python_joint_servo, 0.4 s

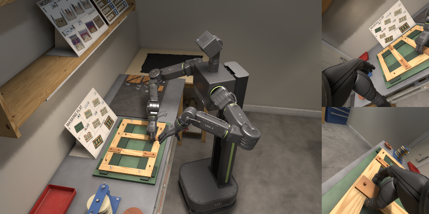R joints 70 27 -96 103 59 -43 19, 451 46 50, -3 2 -100, 43 90 1, 46, tips 13 9 105, 20 68 106, 5 68 106, -9 36 48, -18 35 44. L joints 136 93 -119 129 85 -70 23, 421 332 284, 0 0 -100, -96 26 0, 81, tips 13 10 103, 18 -89 104, 3 -90 105, -11 -90 102, -24 -88 86. Torso joints 780. Base. Camera 677 1287 1243, -18 -78 -60, -97 24 -3
right.servo_j([1.223, 0.474, -1.674, 1.790, 1.030, -0.752, 0.336])
right.gripper.move(0.046)
right.move_thumb(0.013, 0.009, 0.105)
right.move_index(0.020, 0.068, 0.106)
right.move_middle(0.005, 0.068, 0.106)
right.move_ring(-0.009, 0.036, 0.048)
right.move_little(-0.018, 0.035, 0.044)
left.servo_j([2.370, 1.617, -2.085, 2.249, 1.475, -1.215, 0.409])
left.gripper.move(0.081)
left.move_thumb(0.013, 0.010, 0.103)
left.move_index(0.018, -0.089, 0.104)
left.move_middle(0.003, -0.090, 0.105)
left.move_ring(-0.011, -0.090, 0.102)
left.move_little(-0.024, -0.088, 0.086)
torso.move(0.780)
base.move(0.000, 0.000, 0.000)

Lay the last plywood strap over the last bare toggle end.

right.servo_j([1.239, 0.480, -1.666, 1.811, 1.032, -0.772, 0.347])
right.gripper.move(0.048)
right.move_index(0.020, 0.069, 0.106)
right.move_middle(0.005, 0.069, 0.106)
right.move_ring(-0.009, 0.034, 0.053)
right.move_little(-0.018, 0.034, 0.048)
